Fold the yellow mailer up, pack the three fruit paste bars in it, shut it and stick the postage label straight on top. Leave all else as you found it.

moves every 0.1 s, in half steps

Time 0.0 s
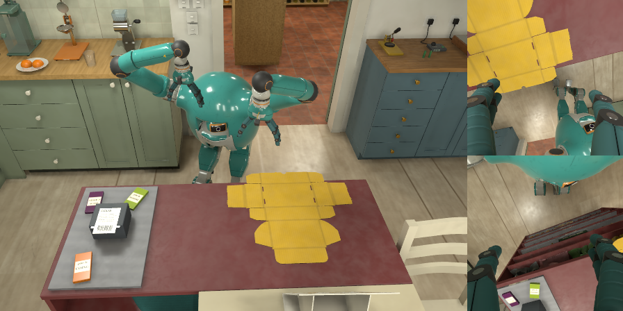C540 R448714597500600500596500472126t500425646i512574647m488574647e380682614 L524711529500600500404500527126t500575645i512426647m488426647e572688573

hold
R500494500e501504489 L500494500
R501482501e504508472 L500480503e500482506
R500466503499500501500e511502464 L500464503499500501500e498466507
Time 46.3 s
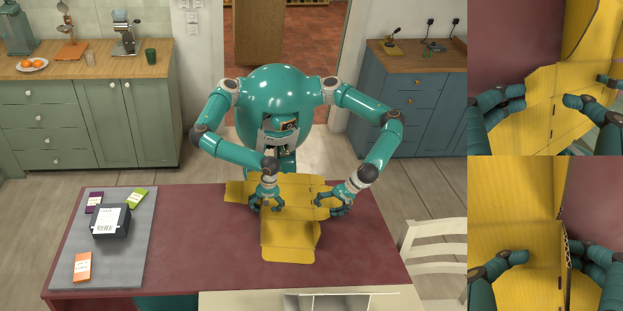C540 R532778497499600499400499509043t500471628i512531631m488531631e468716535 L587769491447585504416447507047t500531630i512468632m488468632e657709552

Rt500495504 L472458501503500519500i500506498m500507498
Rt500494504i500498500 L464462502501500513500i500506498
Rm500498499 L457468503501502510500i500505499m500506499
L454480503501502507500
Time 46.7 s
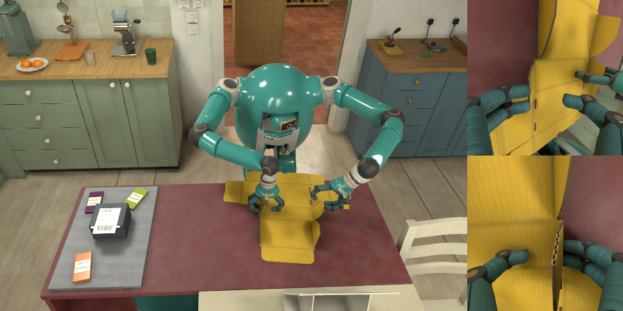C540 R532778497499600499400499509043t500470629i512530631m488531631e468716535 L581761492440580505420440507040t500532630i512475629m488474629e657708552

Ri500498499m500497499 L452486503501500507500i500500501m500501501
Rt500493503 L452496503501500507500i500498502m500498502
Rt500493504 L454504503i500496503m500496503
L459514502500500506500i500494503m500495503
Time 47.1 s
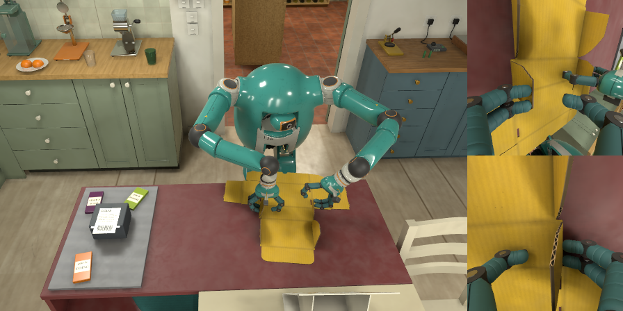C540 R532778497499600499400499509043t500470629i512530630m488530631e468716535 L571760493438578505422438506041t500531630i512473630m488473630e653708550

L462518502501500507500m500495502
L467522502501500507500i500497500m500496501
Rt500493504 L472526501501500510500
L480528502501500513500
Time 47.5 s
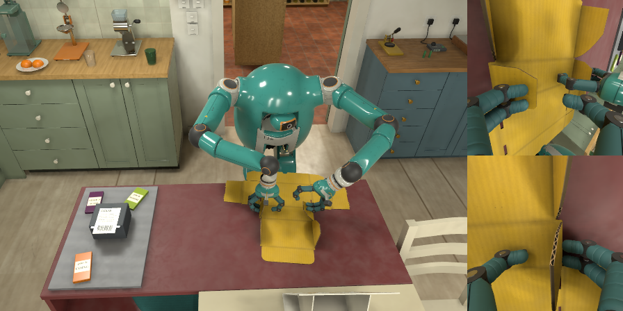C540 R532778497499600499400499509043t500469629i512530630m488530631e468716535 L565764493434575505425434506044t500532630i512470631m488470631e651712548

Ri500499500 L486530499501500513500
Rm500499499 L490524498500500508500m500498500
R501508504503500500500 L497512500
R495490510500500492500 L520478501499500496500e512474505
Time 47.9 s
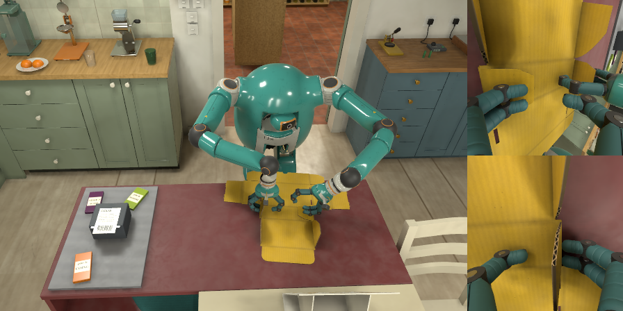C540 R532778497499600500400499509043t500468630i512529630m488529630e468716535 L562768493430571506429429506045t500532630i512470631m488469631e650717548

R489472523499500484500i500500501 L547446504501500489500e523446514
R486468547498500483500t500498500i500501500 L562436522498500480500m500500499
R489474569499500487500t500506497i500498499m500498500 L568452544499500474500m500501500
R485490580500500492500t500509496i500496499m500497500 L569478559499500472500
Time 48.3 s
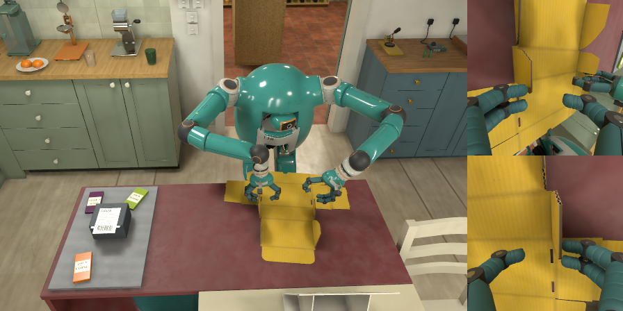C540 R530772506510599499401510509047t500464632i512529630m488529630e457714540 L575757498440580505421439507045t500532630i512470631m488469631e658705553

R480492580t500510496i500495498m500496499 L567488566499500469500m500501500
R471496579t500501499i500502501m500503501 L555508574499500469500
R469498576501500499500i500504501 L544524579498500470500
R466500576m500504501 L536534583499502472500
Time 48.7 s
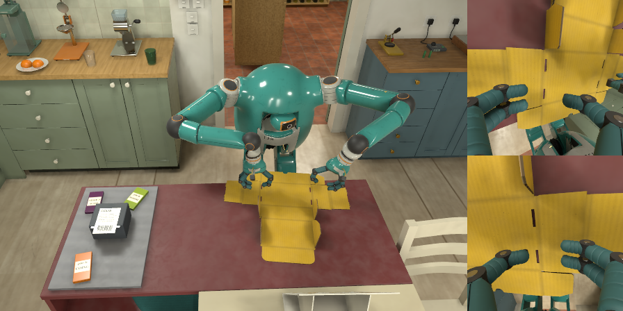C540 R523771525513599498401513509042t500470629i512529630m488529630e446713547 L588760516461592502408461507045t500532630i512470631m488470631e667697562

R467500575501500499500 L533536583499502472500
R474504576 L531540583499500472500e513482521
R483506574e467490526 L526540581500500473500e509484513
R492508563e482492516 L514536567501500477500
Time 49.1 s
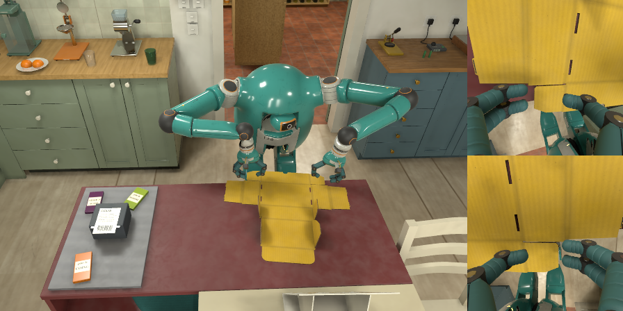C540 R518771541513599498401513509044t500469629i512530631m488530631e437711553 L595768533480598501402480508045t500532630i512470631m488470631e670693567

R500506543501498499500 L507528547499500484500
R503508524 L501520526499502490500
R501502507 L500508508
hold
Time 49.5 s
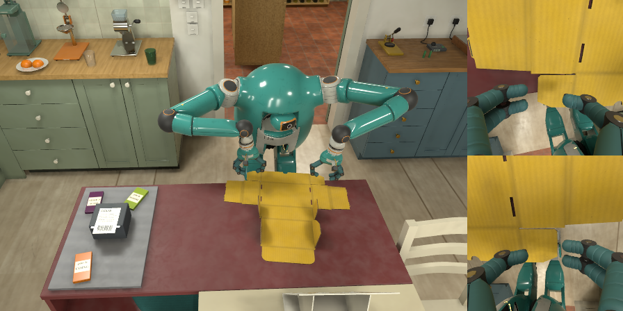C540 R519772545514599499401514508044t500469629i512530631m488530631e436711555 L596771538486599500401486509045t500532630i512470631m488470631e670693567

hold
R499520499502500509500 L493522501501498489500
R500538497502500514500 L487542501500498479500
R503536497501500510500 L487540501499500484500
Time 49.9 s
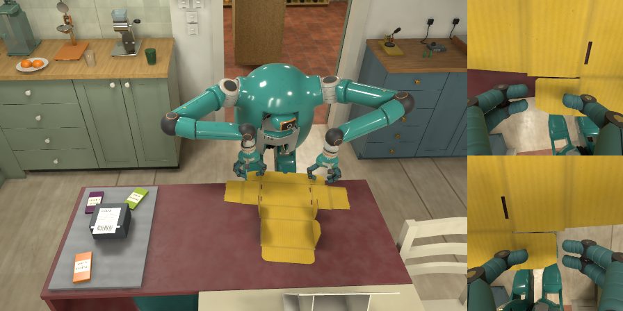C540 R519777545508600500401508508044t500469629i512530631m488530631e439713552 L594777538495600501400495508045t500532630i512470631m488470631e665694562

R506520498 L490522501
R511506501 L489510502
R513502499 L484510503
R511502498 Li500501501
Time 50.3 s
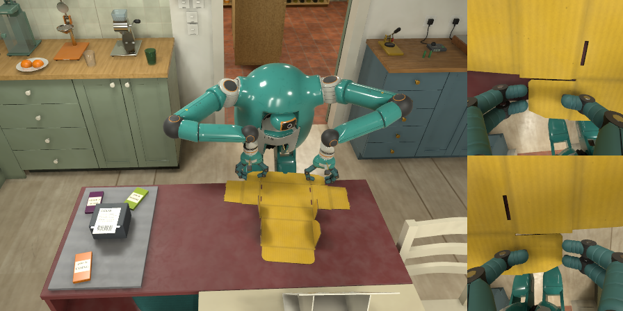C540 R521779545507600499401507508043t500470629i512530631m488530631e442715550 L592777538496600500400496508043t500530628i512469630m488470630e662695559

R510500496t500499501 L493510501t500502502
R507496499499500487500
R503492497499500474500 Lt500503503m500501502
R499488499498500470500i500497499m500497499 Lt500504503i500501502
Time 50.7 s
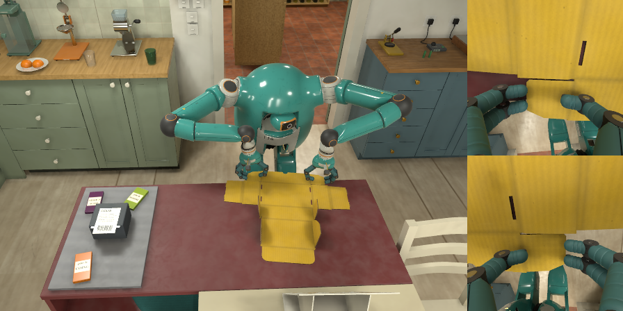C540 R522778545518598499402518509047t500469630i512532631m488533631e438716553 L592777538497600500400497508042t500529628i512469630m488469630e662695558

R499484499495500470500
R501482499495500470500i500496499m500496499 Lt500505503
R503478497498500470500
R506474498497500473500i500495499m500495499 Lt500505503
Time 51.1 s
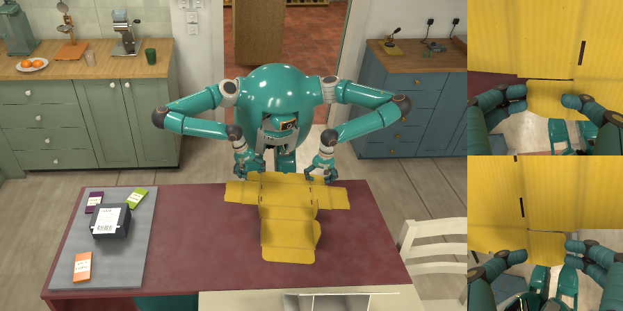C540 R522774545538592497408538508047t500469630i512533631m488533631e428714564 L592777538497600500400497508043t500530629i512469630m488469630e662695558

R510468496496500474500i500494499m500494499 Li500502501
R517462495497500473500m500493499 Lt500506502
R526458496499500474500i500493499m500492499e485480522
R536462495499498477500i500492499 Lt500506503m500502501
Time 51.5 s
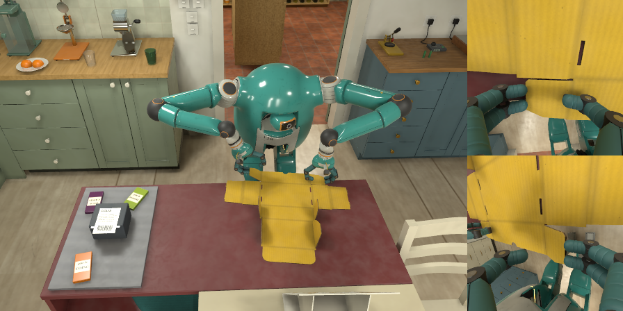C540 R524765545553585495416553508045t500469630i512531630m488531629e423709571 L591777538497600500400497508045t500531629i512469631m488469631e662695558

R543468494497498481500i500493499m500492499
R547478493498500486500i500496501m500495501
R547488493499500487500m500499502 Lm500502501
R544496493499500490500i500503503m500502503 Lt500504503i500502501
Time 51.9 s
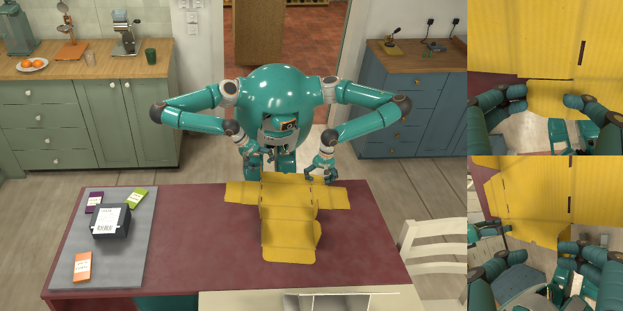C540 R534760544561579495421561507037t500469630i512523628m488523628e425710567 L592777538496600500400496508045t500532629i512470631m488470631e662695558

R541502495500500492500i500505503m500504504
R540510497500500494500i500506503m500506504 Lt500503503
R539514495500500494500i500504501m500506502
R533520495499500493500i500502500
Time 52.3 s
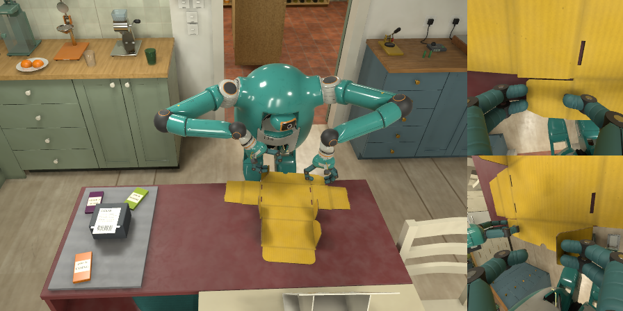C540 R542762543564577495424564507043t500469630i512529631m488529632e431716560 L592777538496600500400496508045t500532629i512470631m488470631e662695558

R526526496498500491500i500501499m500504500
R519528497498500489500 Lt500502503i500503501
R516528497499500487500
R510526496m500502500 L497512500501500499500
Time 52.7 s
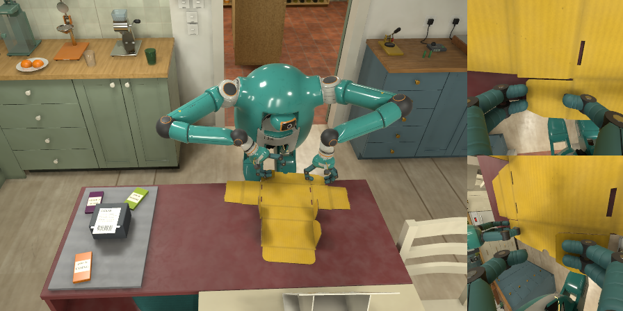C540 R546768543570571494429570506044t500468630i512529630m488531631e432723559 L592777538496600500400496508045t500532630i512469631m488469631e662695558

L499510501i500503500
R482474500500500503500m500501499 L508502500502500506500
R462438499501500510500e476432518 L517492498502500511500
R465434494500500521500m500500499 L518482500501500513500t500501501m500501499
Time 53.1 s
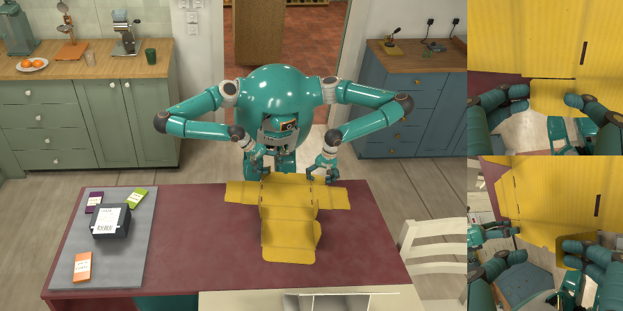C540 R541761542566575494425566507045t500468630i512530630m488531631e430717561 L593776538492600501401492508045t500534632i512472631m488471632e665695561

R481452488502500530500m500499500 L511474501501500510500t500498498i500499499m500499499
R494468478505500533500 L506484500
R500478470504498534500m500499500 L503494497500500503500t500498498i500498500
R506490462499494535500
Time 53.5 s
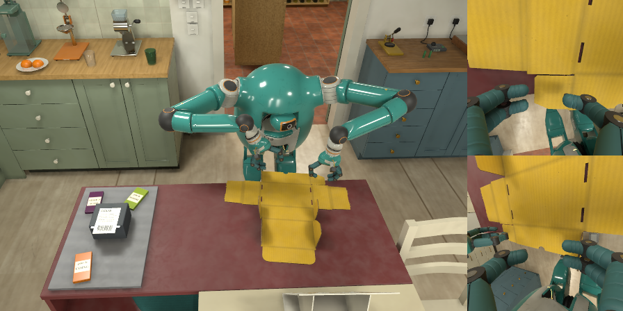C540 R539755537546589496412546507044t500468630i512530630m488531631e437709553 L595773538488599501401488508044t500532630i512471631m488470631e668694565

R513500451498492537500 Li500499500
R517506447497490535500
R518514451497490535500
R515528463497490535500
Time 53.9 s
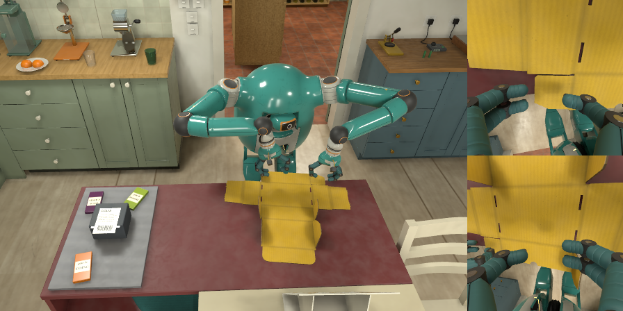C540 R542757527521598497402521499044t500468630i512530630m488531631e454706542 L595773538488599501401488508044t500531630i512470631m488470631e669694565

R510540478495490534500
R506546492495490531500
R504542496496492525500
R503526500498494515500
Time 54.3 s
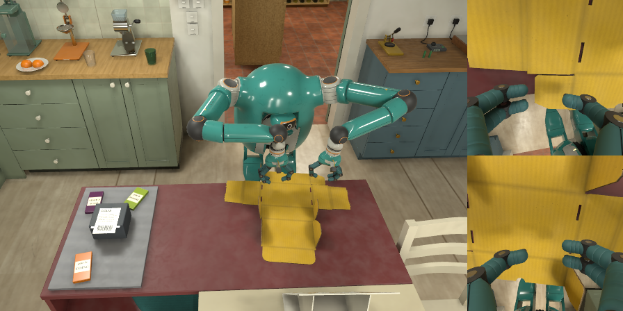C540 R543766525501600495400501492044t500468630i512530630m488531631e467707536 L595773538488599501401488508044t500531630i512470631m488470631e669694565

R500510500
hold
hold
hold
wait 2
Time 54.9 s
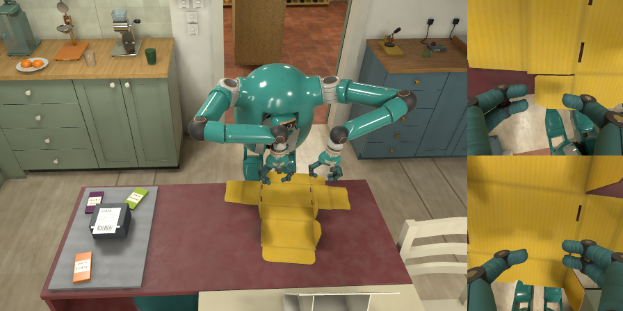C540 R543766524500600494400500491044t500468630i512530630m488531631e468707535 L595773538488599501401488508044t500531630i512470631m488470631e669694565

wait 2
R500510500t500496504i500508508m500508508
R500518500t500491512i500512515m500511515
R503522500t500479515i500518514m500517514
R503520500m500512507 L500504500
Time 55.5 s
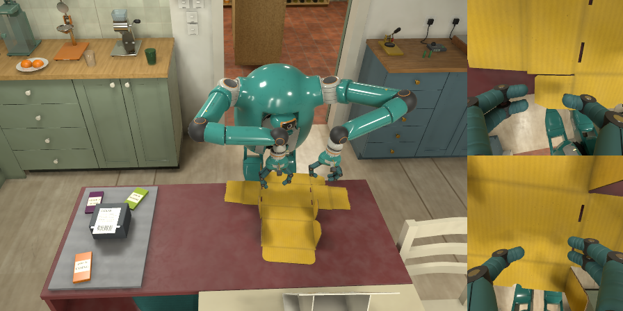C540 R543769525500600495400500491067t500458641i512543644m488543644e469709535 L595773538488599501401488508044t500531630i512470631m488470631e669694565

R501520499i500510503m500510503 L500518500500500494500
R500520497e500504500 L499530501501500489500e479504476
R499524499 L494526500
R500524500t500499499 L492514500497500497500
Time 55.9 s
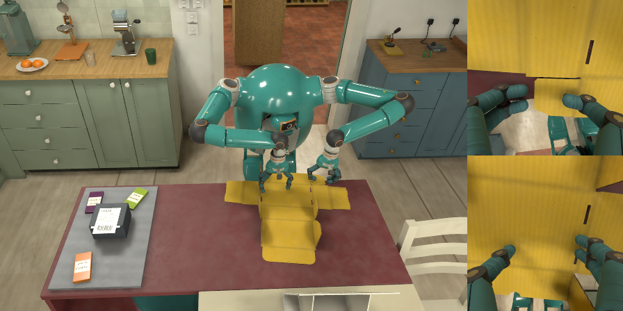C540 R543773524500600494400500491088t500447646i512552647m488553646e469710535 L594777538493600501401493508044t500531630i512470630m488470630e666695562

R501518501i500501500 L489508499
R499518501 L484508501
L482506500i500500501
L484506501503500503500m500500502
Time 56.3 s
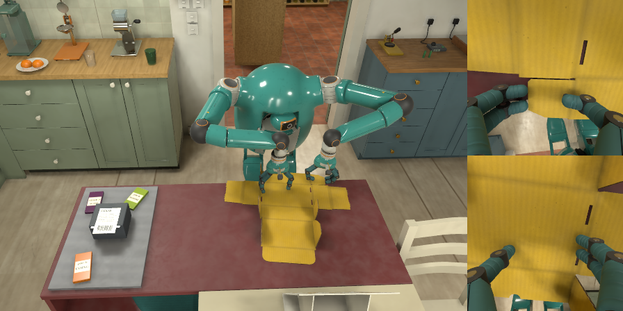C540 R544774524499600494400499491090t500446645i512553647m488554646e470710535 L592777538494600500400494508044t500531629i512470629m488470629e663695560

L490502501502500517500i500500502
Rm500498502 L494498500502500533500
L497496500503500540500
L497494500503500540500i500503502m500503502
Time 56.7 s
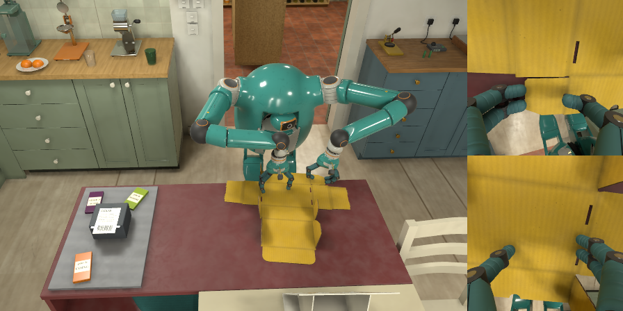C540 R544774524499600494400499491090t500446645i512553647m488554646e470710535 L591776538480598501402480507046t500531629i512468630m488468630e670697566

Rm500497502 L497490500503500540500
Rt500499501 L496486498503502540500i500504501m500504501
L493478498502500536500
L489470499501500531500i500506499m500506499
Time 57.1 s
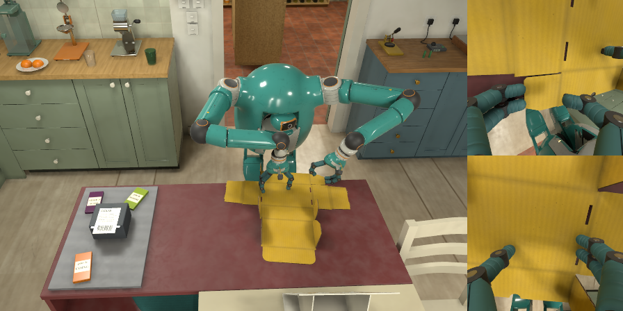C540 R544774524499600494400498491090t500446646i512553647m488555646e470710535 L591772539453588504412453506047t500531630i512467632m488466632e678700576

Rm500496502 L480462499500500524500
Rm500494502 L477460499502500517500
L476462500502500511500i500499499m500500499e497488500
L470468500501500507500m500498500
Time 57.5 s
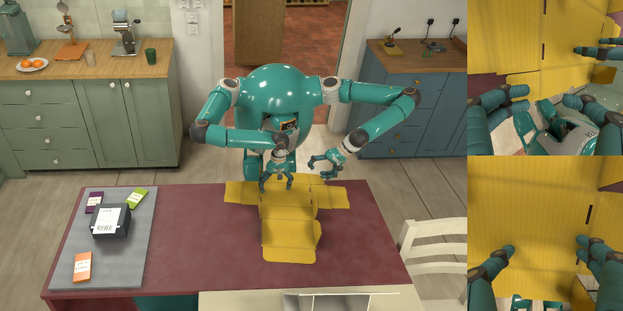C540 R543773524499600494400498491091t500445646i512553647m488555647e470710535 L587764539441581504419441506042t500531630i512472631m488472631e680699579

Rt500501500i500499500m500497501 L463474501500500506500m500498500
Rt500505500i500496500m500495500 L460482501500500506500
Rt500510500i500492501m500492501 L459492502500500506500
Rt500512500i500492501m500490501 L457498500501500504500
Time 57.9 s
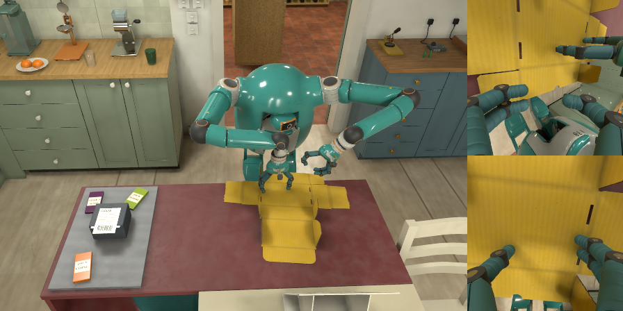C540 R544774524499600494400499491089t500446646i512550647m488556646e470710535 L578760539438579504422438506044t500531630i512470630m488471631e677698575

Rt500509500i500495500m500491501 L459508502501500504500
Rt500505500i500498500m500493501 L463516501500500506500
Rt500501500i500499500m500494501 L469522501501500507500
Rt500499500i500501500m500495501 L473526500501500510500
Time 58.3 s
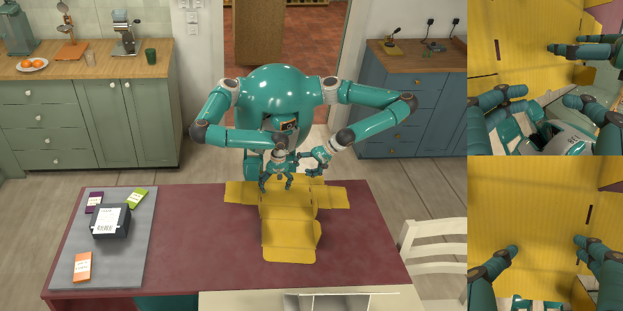C540 R543774524499600494400499491084t500451645i512549647m488555646e469710535 L570763540435576505424435506044t500531630i512470630m488471631e674701569

Rm500496501 L479530500501500513500
Rt500498500i500502500 L486528499501500513500e498522494
L492524500
Rt500497500m500497501 L497512500
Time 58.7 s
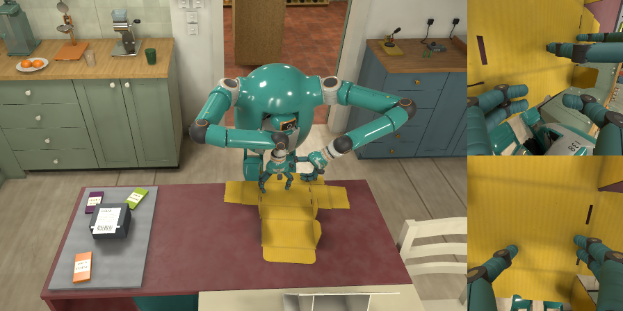C540 R543774524499600494400499491084t500451645i512549647m488555646e469710535 L566768540430571505429430506044t500531630i512470630m488471631e673705567

L519476497499500496500
Ri500503500 L541440495499500490500
L548434497498500480500
R499514501 L544450498499500472500
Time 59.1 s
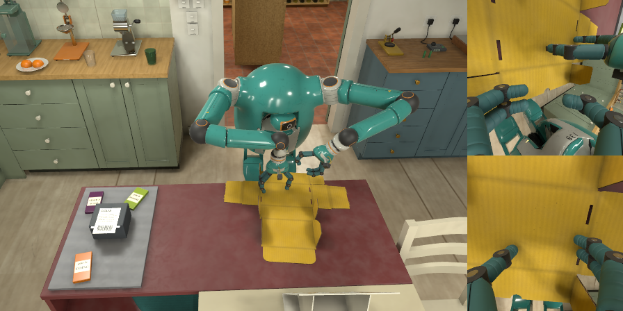C540 R544774524499600494400499491085t500450645i512550647m488555646e469710535 L573759540435576504424435506044t500531630i512470630m488471631e676699572

R499498501t500496500 L540464499499500466500
R501482501 L538472501499500466500
R508478506t500497500i500502500m500499500 L531486505501500465500
R513486512i500501500 L524504508501502465500
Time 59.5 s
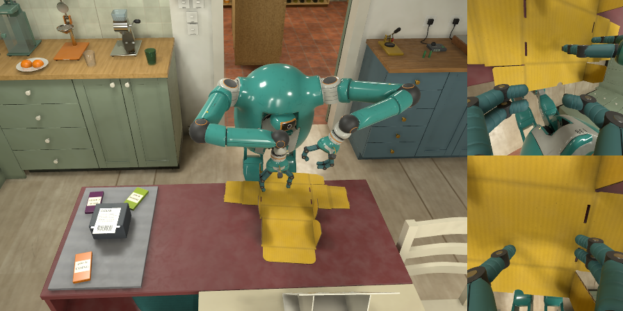C540 R544771525500600494400499491088t500447645i512552647m488552647e470709535 L582753540456590503410456506044t500531630i512470630m488471631e674691572

R518498514t500499500 L516520509502502466500e469478468
R519500512 L512524508503500470500
R520500514 L507516505502500482500
R518498514
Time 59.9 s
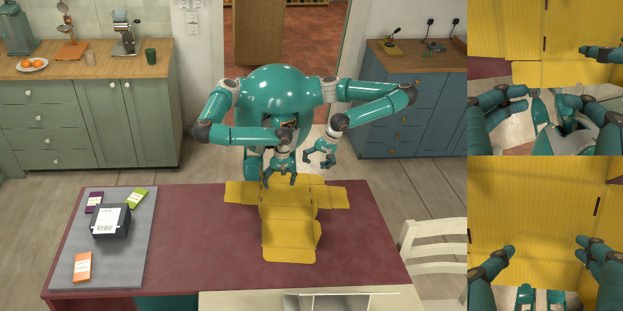C540 R548770528500600494400500491089t500446645i512553647m488553646e473709534 L585757542475597505403475506044t500531630i512470630m488471631e668688567

R511500509
hold
R500502500
hold
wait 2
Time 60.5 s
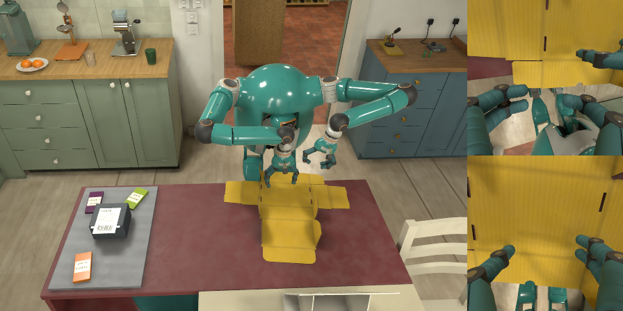C540 R549770529500600494400500491089t500446645i512553647m488553646e474709534 L585757542476597505403475506044t500531630i512470630m488471631e668688567

R497508500 L519522510498494507500
R497514500 L540544518496488514500
R499518501500498500500 L546556521496486517500
R499518501 L537560518495488518500
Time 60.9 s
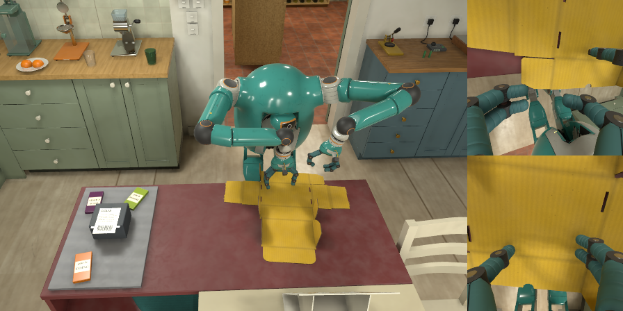C540 R549772529500600494400500491089t500446645i512553647m488553646e474710534 L590763544469595502405469502044t500531630i512470630m488471631e676692576

R497520500 L522564513498490518500
R497522500 L506564510500494518500
R497522500m500500501 L479546503501496516500
L458522498499498511500e489514472
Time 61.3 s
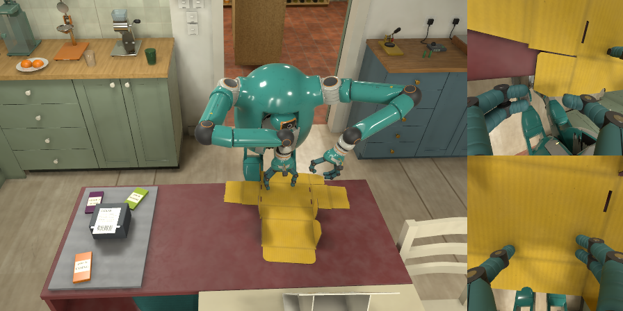C540 R549774529499600494400499490090t500446645i512553647m488553645e474711534 L592777547455589498411455496044t500531630i512470630m488470631e680699580

Rm500500502 L463494495498500507500
L482476495498500507500
L493468495500504508500
Ri500501500m500501502 L492464497500508508500
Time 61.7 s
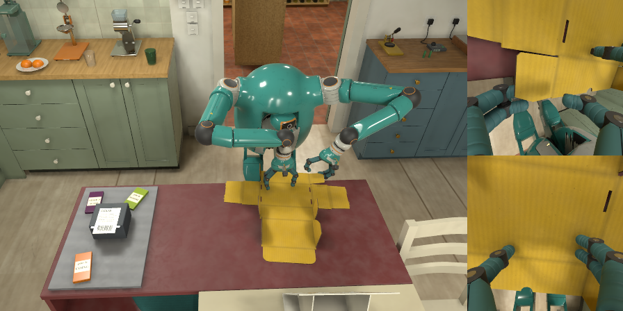C540 R549774529499600494400498490090t500446645i512553647m488553645e475711534 L587774546450587498413450497044t500531630i512469631m488471631e679698579

Rm500500503 L486464494501508510500
Rt500500501 L481464493501510513500
Rm500501503 L475470496499510514500
R497522500 L470474497499508514500i500502500
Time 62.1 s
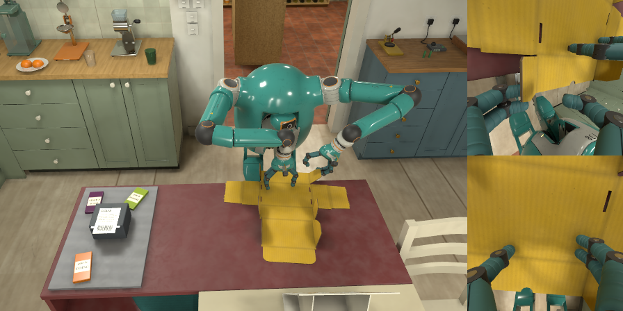C540 R549773529498600494400498490090t500446646i512553647m488553646e475711533 L584767546444583501417444502044t500531630i512469631m488471631e680697579

L466480495501506513500
L465486494501502510500
L462496496501500507500m500500499
L462502499501500507500e486504475
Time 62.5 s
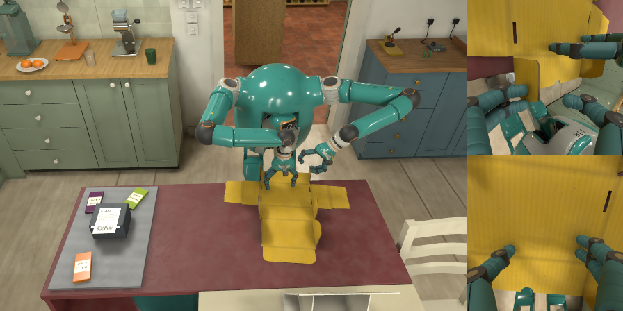C540 R549773529498600494400498490089t500446646i512553647m488553647e475711533 L576763546437578503423437505044t500531630i512470631m488469631e678699575

Rt500499500 L465508499501500507500e483502475
Rm500501501 L469512501501500507500e487510479
L473516500499500511500i500501499e492520485
L476522500501500513500
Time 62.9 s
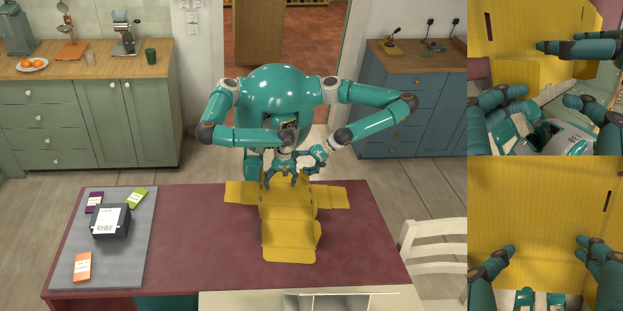C540 R549773529498600494400498490089t500446646i512553647m488553647e475711533 L569765546432573504427432505044t500531630i512470631m488470630e675701571

L480522499
Rt500499499 L489514497m500500501
Rm500501501 L514480495500500497500i500499501
L539444492499500490500
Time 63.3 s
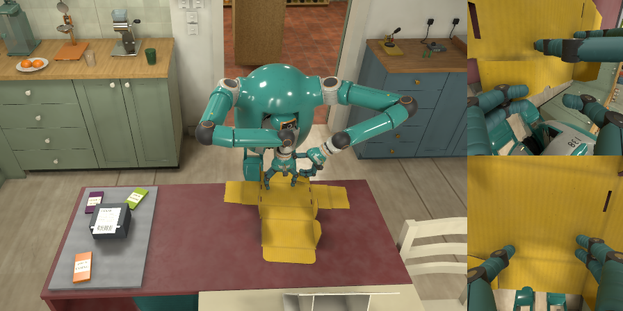C540 R549773529498600495400498490090t500446645i512553647m488553647e475711533 L567766546430572504428430504044t500531630i512471630m488470631e675702570

Rt500499500 L547436490498500480500
L543448488499500472500
L539460487500500467500
L536470487499500466500
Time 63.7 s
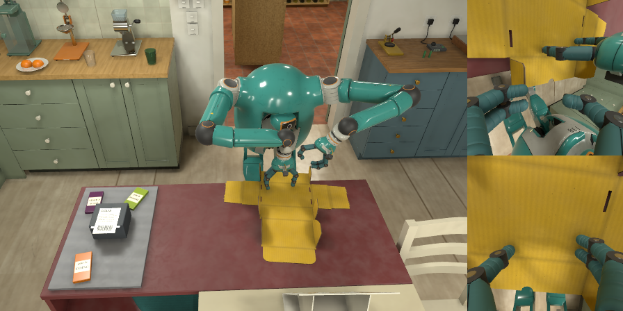C540 R549774529498600494400498490090t500446645i512553647m488553646e475711533 L578755544445583503417445505044t500531630i512470631m488470631e676693575

L529486490501502465500e477466480
L522504494501502465500
Rt500499501 L514518495502500466500
L510526499505500469500
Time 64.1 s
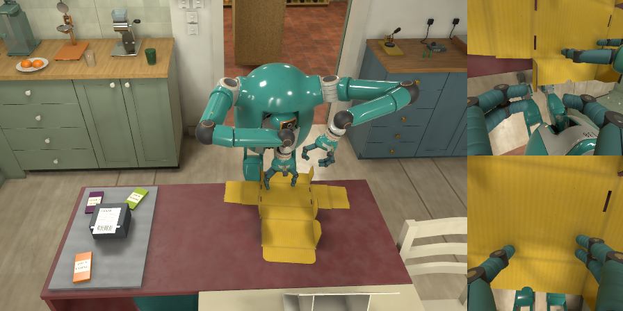C540 R549774529498600494400498490090t500446645i512553647m488553646e475710534 L583754543465594503407465505044t500531630i512470631m488470631e670688570

L506518498504500480500
hold
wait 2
L499500499
hold
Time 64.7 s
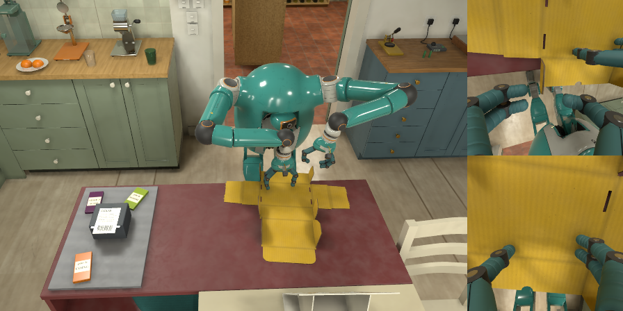C540 R549773529499600494400498490090t500446646i512553647m488553646e475710534 L584757543476597505403476505044t500531630i512470631m488470631e667687566

Rt500499500
Rm500502501 L497500497
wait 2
L500500497
Rt500499499
L499506499t500494500i500505500m500505500
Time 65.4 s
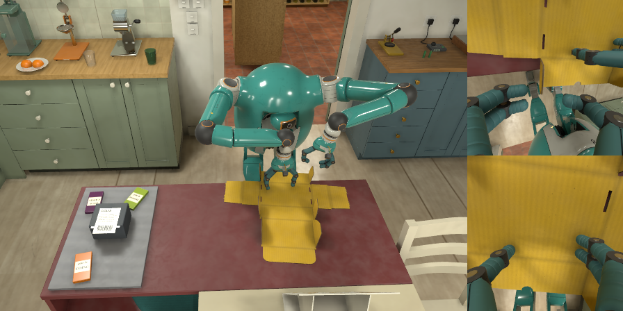C540 R549773529499600494400498490090t500446645i512553647m488553646e475710534 L584757543476597505403476505044t500531630i512470631m488470631e667687566

L494518500
Rm500502502 L493526501i500505500m500505500
L494528500t500497500i500505500m500505500
L494528500t500498500i500505500m500505500
